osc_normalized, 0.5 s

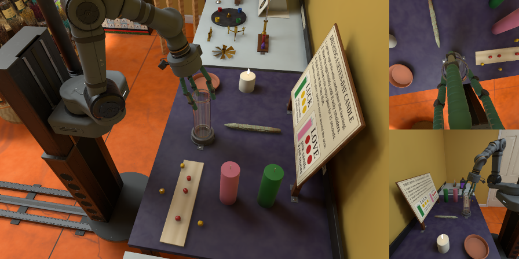R 472 75 218, 29 1 -96, 54 -83 15, 70. Base. Camera 615 -659 914, -15 64 -76, 98 18 -5

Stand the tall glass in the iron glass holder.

[-0.001, 0.004, -0.149, 0.000, 0.000, 0.000, 0.20, 0.000, 0.000, 0.000]
